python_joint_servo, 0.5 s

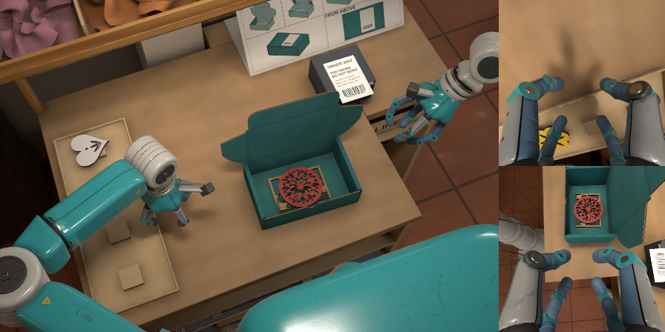R joints 66 82 -59 120 118 -61 95, 389 -218 193, 1 57 -82, 67 -62 -42, 40, tips 0 -27 124, 26 0 123, 0 27 123, -26 0 123. L joints 73 64 -75 111 -93 81 -95, 431 257 87, 1 0 -100, -92 -39 -1, 61, tips 0 37 123, 37 0 123, 0 -37 123, -37 0 123. Torso joints 464. Base. Camera -56 225 1168, 43 -13 -89, -33 -94 -2
right.servo_j([1.150, 1.434, -1.027, 2.101, 2.056, -1.061, 1.666])
right.gripper.move(0.040)
right.move_thumb(0.000, -0.027, 0.124)
right.move_index(0.026, 0.000, 0.123)
right.move_middle(0.000, 0.027, 0.123)
right.move_ring(-0.026, 0.000, 0.123)
left.servo_j([1.281, 1.114, -1.301, 1.940, -1.625, 1.417, -1.651])
left.gripper.move(0.061)
left.move_thumb(0.000, 0.037, 0.123)
left.move_index(0.037, 0.000, 0.123)
left.move_middle(0.000, -0.037, 0.123)
left.move_ring(-0.037, 0.000, 0.123)
torso.move(0.464)
base.move(0.000, 0.000, 0.000)

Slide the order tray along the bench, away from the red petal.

right.gripper.move(0.041)
right.move_index(0.027, 0.000, 0.123)
left.servo_j([1.185, 1.271, -1.303, 1.855, -1.616, 1.342, -2.226])
left.gripper.move(0.062)
left.move_index(0.038, 0.000, 0.123)
left.move_middle(0.000, -0.038, 0.123)
left.move_ring(-0.038, 0.000, 0.123)
